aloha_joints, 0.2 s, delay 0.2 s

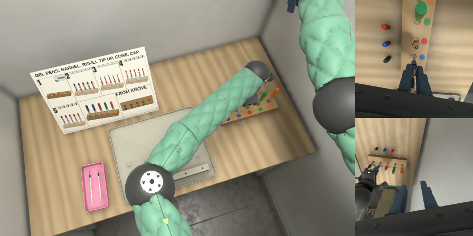R joints 108 -13 115 46 51 100 -46, 993 -385 414, -30 -8 -95, 28 -96 0, 30. L joints 88 5 -101 72 91 -78 -36, 849 -185 126, 0 0 -100, -97 23 0, 11. Torso joints 721. Base. Camera 534 220 1068, 34 -14 -93, -38 -92 0
[1.535, 0.087, -1.769, 1.259, 1.588, -1.361, -0.627, 0.10, 1.889, -0.222, 2.006, 0.799, 0.885, 1.754, -0.800, 0.27, 0.721, 0.000, 0.000, 0.000]

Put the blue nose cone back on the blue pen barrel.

[1.535, 0.086, -1.763, 1.257, 1.587, -1.369, -1.530, 0.07, 1.891, -0.220, 2.005, 0.792, 0.884, 1.761, -0.798, 0.27, 0.716, 0.000, 0.000, 0.000]
